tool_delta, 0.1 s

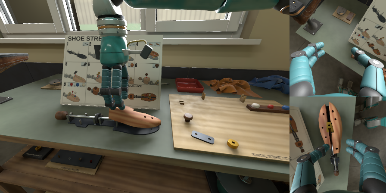R -63 144 263, 2 100 -6, -13 -6 -99, 42, tips 0 -30 145, 12 29 146, -12 29 147. L -395 -6 263, -23 78 58, 93 0 37, 69, tips 0 44 145, 12 -43 147, -12 -43 147. Base. Head -7 28. Camera 254, 0 46 89, 100 0 0

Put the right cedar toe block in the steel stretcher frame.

R498502500500500500499t500500500i500500500m500500500 L500500500500500500501i500500500m500500500 E500500
